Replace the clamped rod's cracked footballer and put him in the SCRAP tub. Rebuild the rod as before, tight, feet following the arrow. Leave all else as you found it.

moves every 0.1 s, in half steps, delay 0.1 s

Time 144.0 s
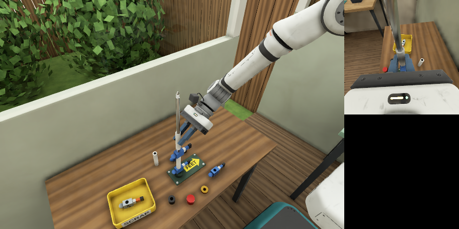C543 R501628354433557452442500581018e587520351

R500516500
hold
hold
hold
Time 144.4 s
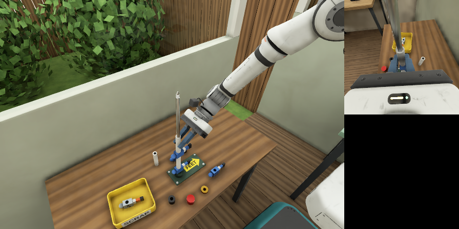C543 R501630354433557452442500581017e586522352

R499500502500500500516
hold
hold
R499498497
hold
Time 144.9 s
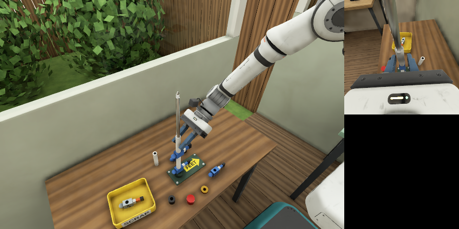C543 R500631355433557452442500581034e586522352

hold
R512494508500500500514
R533488524
R557484538
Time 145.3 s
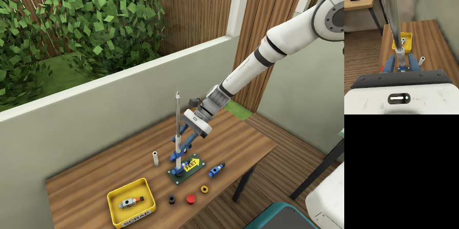C543 R502630356433557452442500581046e588521353

R574488545
R585514537
R590554517
R591590502
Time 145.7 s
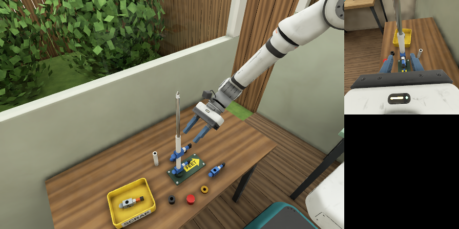C543 R515629363433557453442499581047e594518357

R590608495
R591608493
R587604493
R578592493
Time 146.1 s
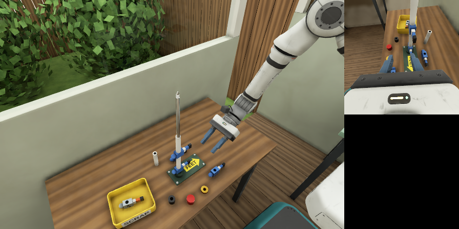C543 R533649363433557453442499581047e594527368

R564576493
R547556495
R533540497
R521524499
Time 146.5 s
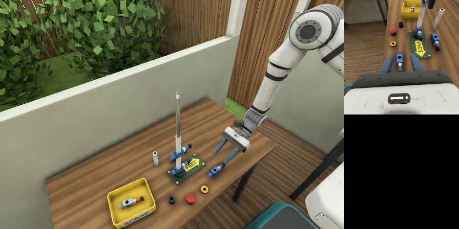C543 R547666361433557453442499581047e595540379

R510512498
hold
hold
R502500501
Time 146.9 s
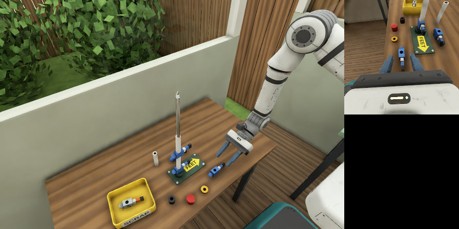C543 R549668361433557453442499581047e595542380

hold
hold
R487516491
R474534480
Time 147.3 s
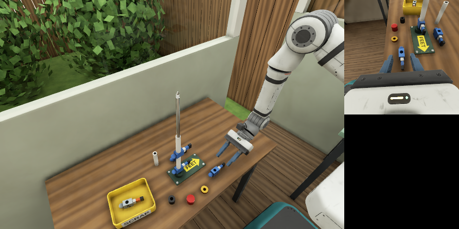C543 R549668361433557453442500581047e595542380

R465548473
R464548475500498500483
R471540478
R479530485
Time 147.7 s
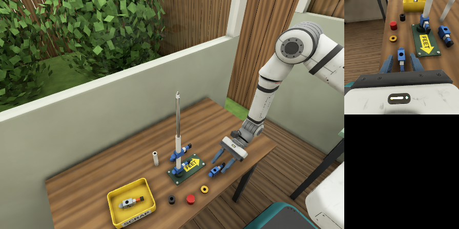C543 R543676357434557452441500581047e588550378

R491516491
R496504498
hold
R500498500500500500469
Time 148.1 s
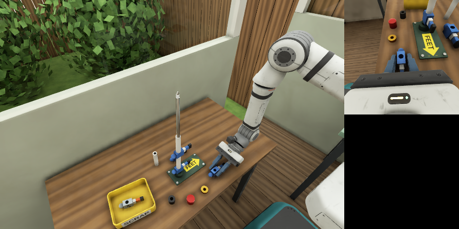C543 R540680355434557452441500581030e585554377

hold
hold
hold
hold
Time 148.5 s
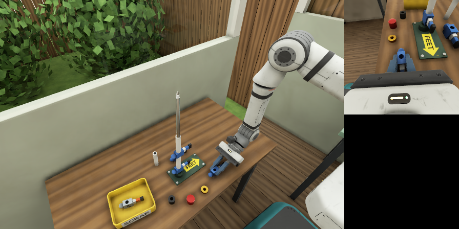C543 R540680355434557452441500581020e585554377

hold
R500474500
R500444500
R498414499
R496396498
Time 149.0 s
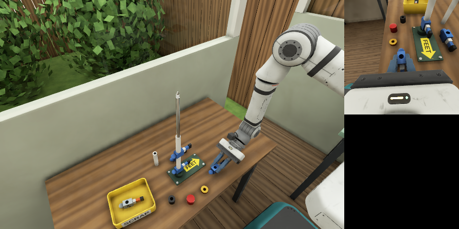C543 R540671355434557452441500581020e587544374

R491378500
R487368500
R483362498500500500500
R479360498
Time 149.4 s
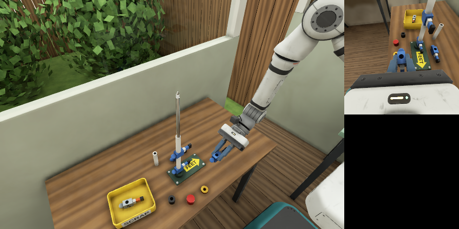C543 R538649355434558452441500581020e593527367

R479360498
R478360500
R478360500
R478360500
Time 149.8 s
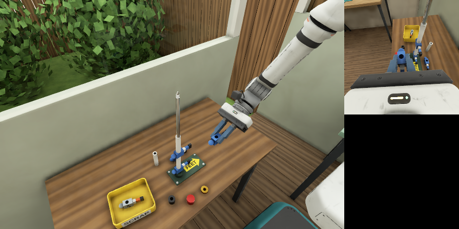C543 R534620355434558452441500581020e605507353

R478360500
R479360501
R479360501
R476362499
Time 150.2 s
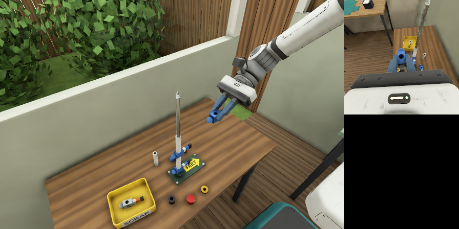C543 R529588355434558452441500581020e621492337

R464368500
R448376500
R428404501
R411436499
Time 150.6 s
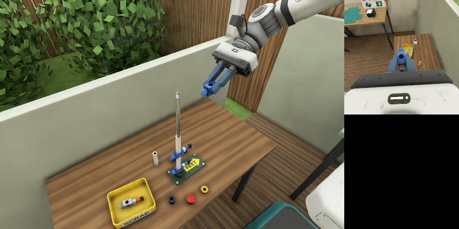C543 R520564354434558452441500581020e625490331

R408470500
R419490501
R440500498
R460502500500502500500
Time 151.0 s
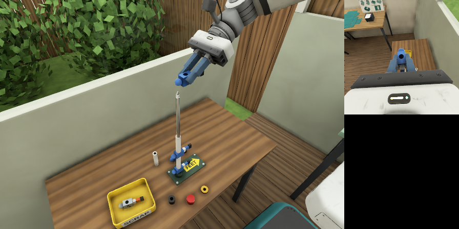C543 R505560354434558452441500581020e617493333

R479502501
R493500501
hold
hold
R502520501
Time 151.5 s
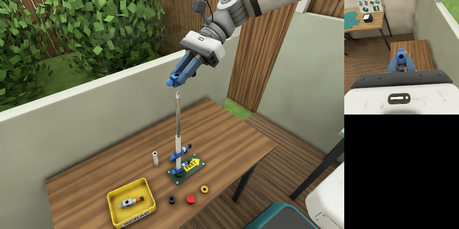C543 R501560354434558452442500581020e613495334

R504540502
R504554502
R502558501
R502574501
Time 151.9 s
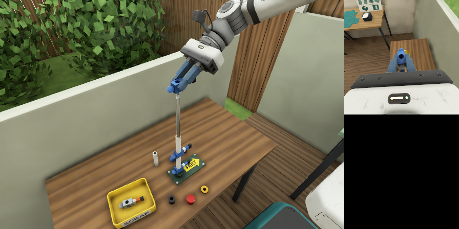C543 R501567355434558452442500581020e612496336

R500596500
R502620501500500500500
R502628501
R500626500
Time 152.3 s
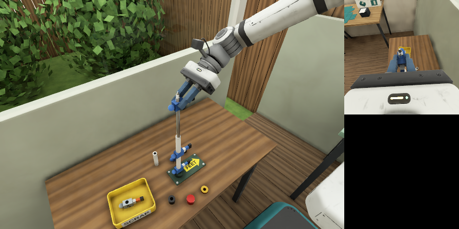C543 R501588355433557452441500581020e603503342

R500614500
R500588500
R502564501
R502542501
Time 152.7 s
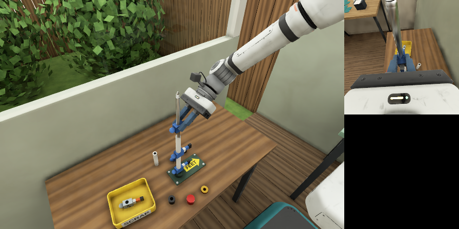C543 R501610355434557452441500581020e595511347

R500530500
R500516500
hold
hold
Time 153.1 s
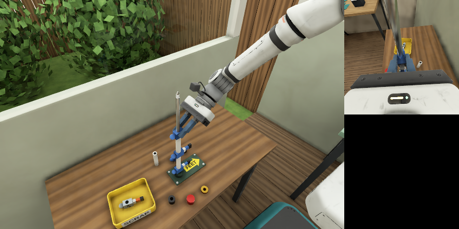C543 R501615355433557452442500581020e593513348

R500502500500500500516
hold
hold
R500498500
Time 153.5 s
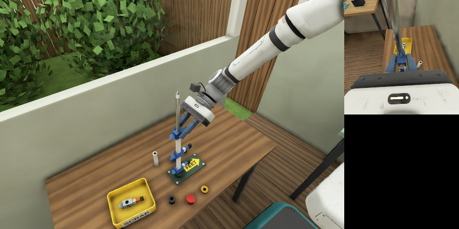C543 R501615355433557452442500581032e593513348

R505496503500500500510
R522490514
R543482531
R562476545
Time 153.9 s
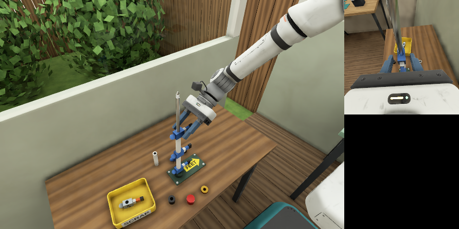C543 R505614358433557452442500581046e596511349

R569480554
R557504559
R535534559
R493566548
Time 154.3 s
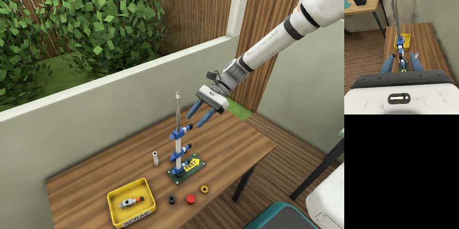C543 R516614369433557452442500581046e601511355

R455586531
R425600515
R409606507
R406606503
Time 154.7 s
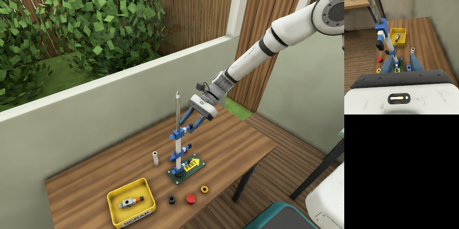C543 R504633374434557452441500581046e588528363

R411600502
R425584502
R440566503
R456546502
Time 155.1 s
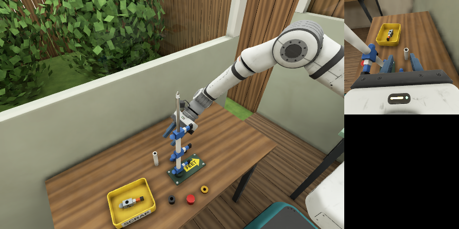C543 R490649374434557452441500581046e579544365

R470530501
R484516501
hold
R497500501
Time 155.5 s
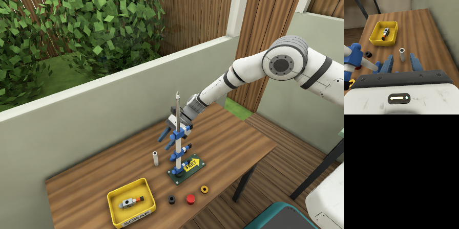C543 R485655374434557452442500581046e575553365

hold
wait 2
R490516493
R480536485
R474554480
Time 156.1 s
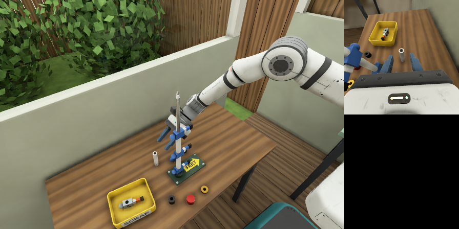C543 R484656374433557452442500581046e574554365

R472556481
R472554481
R474552480500500500483
R479542485
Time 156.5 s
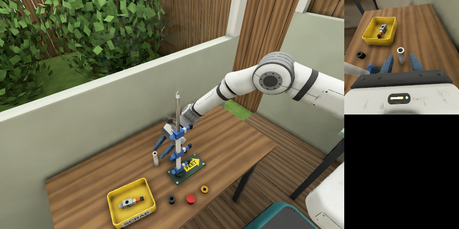C543 R478667370434557452441500581046e570565363

R488530489
R492514494
hold
hold
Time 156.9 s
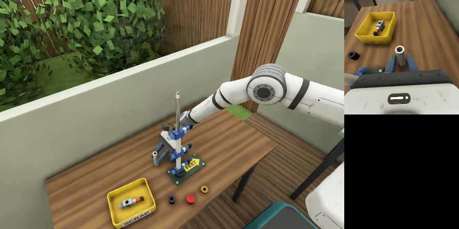C543 R475674368434557452441500581029e568572362

R502498501500500500471
hold
hold
hold
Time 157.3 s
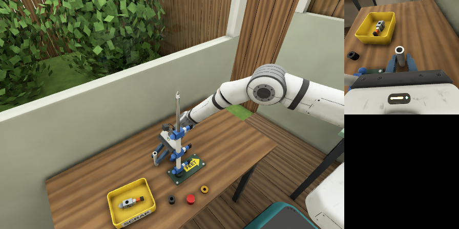C543 R475673368434557452441500581019e568572362

hold
hold
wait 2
R500474500
R500444500
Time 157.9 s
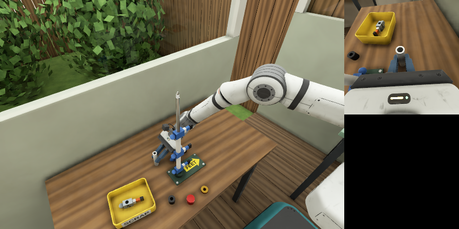C543 R475673368434557452441500581018e568571362

R497410501
R497394501
R492376503
R488366505
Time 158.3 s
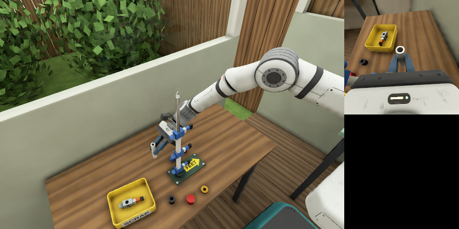C543 R474652368433557452442500581018e571554360

R487360507
R487358507
R490358506
R494356504
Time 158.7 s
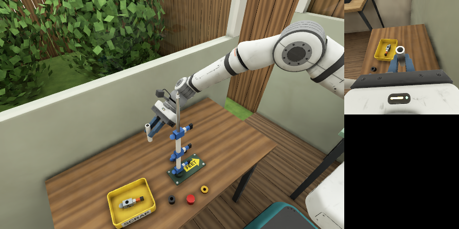C543 R472623369434557452441500581018e576538356

R500358500
R504356497
R509356496
R513358493500500500500
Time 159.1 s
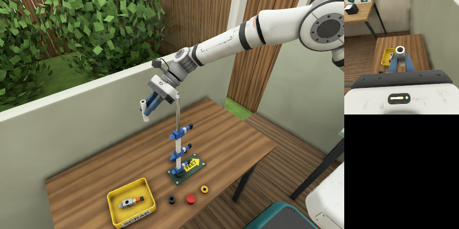C543 R472598369434557452442500581018e582527353

R518358491
R523360485
R535366480
R550380472
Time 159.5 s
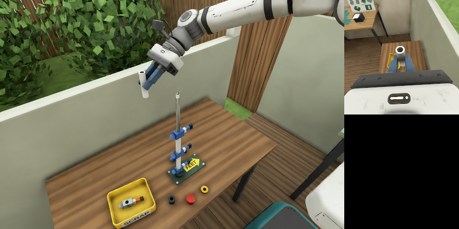C543 R476570367433557452442500581018e590515348

R570410464
R583444457
R583476457
R572496461
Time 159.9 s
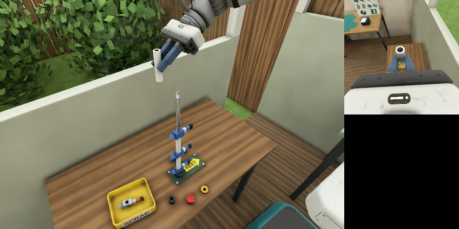C543 R490554360433557452442500581018e604501340

R553504471
R537504481
R518502491
R506502496
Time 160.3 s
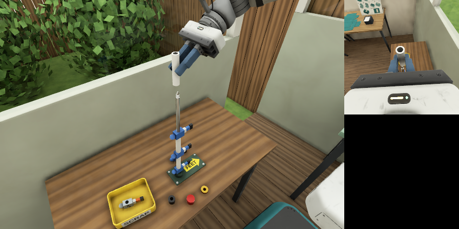C543 R500554354433557452442500581018e614494334

R500500500
hold
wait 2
R499518502
R499538502
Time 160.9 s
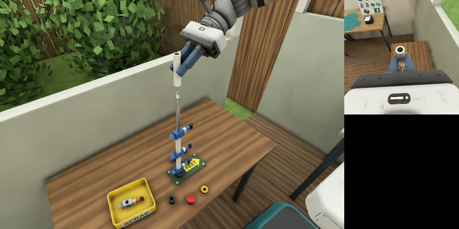C543 R500554354434557452441500581018e615494333

R499552502
R500554500
R501562498
R501576498
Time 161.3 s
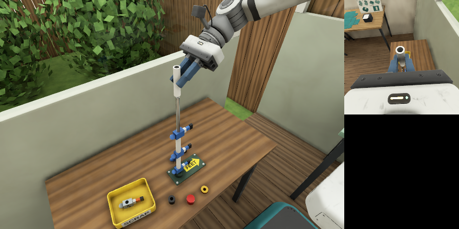C543 R500564354433557452442500581018e612495335

R500598500
R500614500
R500612500
R499600502
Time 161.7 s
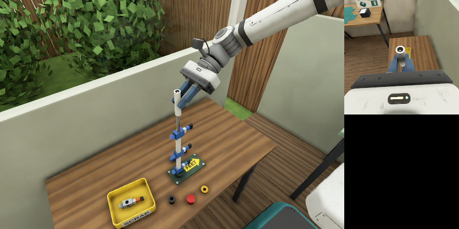C543 R500587354433557452441500581018e604501340

R500574500
R500554500
R500536500
R500528500
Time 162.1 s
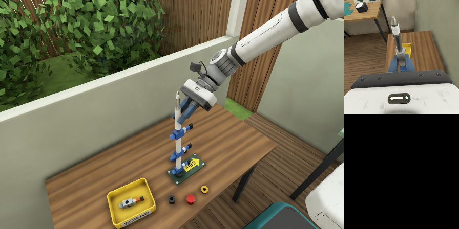C543 R500599354434557452442500581018e600505343

R500516500
R500506500
hold
hold
R500502500500500500516
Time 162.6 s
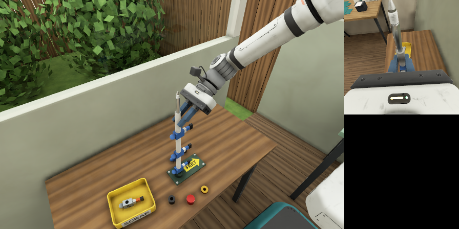C543 R500601354433557452442500581018e598506344

hold
hold
hold
hold
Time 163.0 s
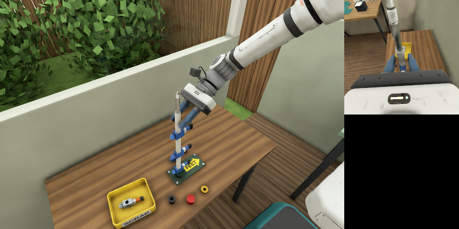C543 R500602354433557452442500581034e598507344

hold
R512496508500500500514
R531488523
R552480538
R565476545
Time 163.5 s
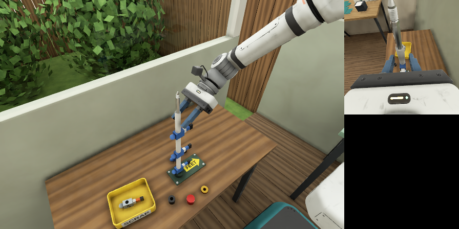C543 R503601356433557452442500581044e600506345

R563498544
R551532535
R541574530
R535608529
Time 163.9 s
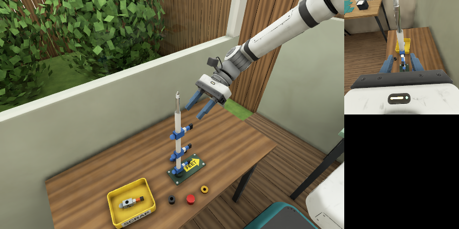C543 R515601365433557452442500581048e606504348

R526628532
R514638534
R496640534
R483640534
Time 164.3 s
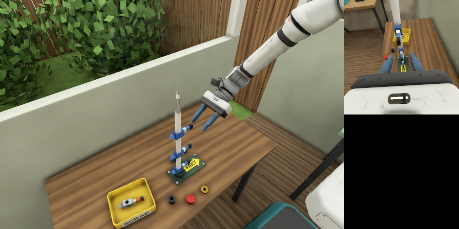C543 R520625371433557452442500581048e599516360

R469634534
R461626532
R458608525
R459588519
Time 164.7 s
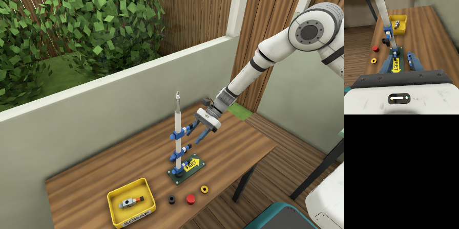C543 R514655378434557452441500581048e586544373

R463562515
R474542511
R485524508
R492510503
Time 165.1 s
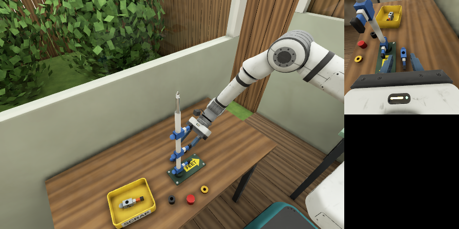C543 R508667381434557452441500581048e583554375

R496502500
hold
R500500500
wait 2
R488516492
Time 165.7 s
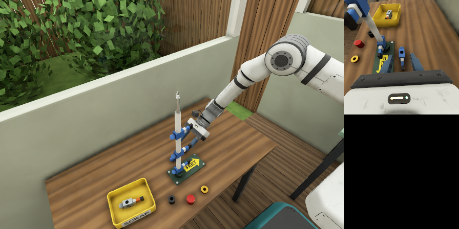C543 R507668381433557452442500581048e582555375

R476534481
R465550473
R464548475500500500483
R471540478
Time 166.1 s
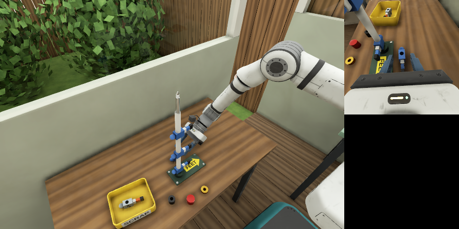C543 R503674378434557452441500581048e579561373

R480528485
R490514493
hold
hold
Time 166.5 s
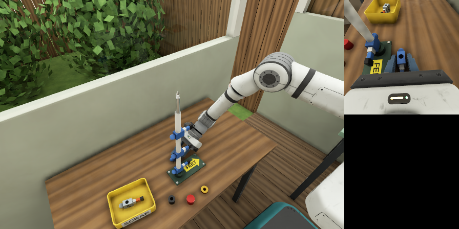C543 R498680375434557452441500581031e575567372

R500498500500500500469
hold
hold
R500500500
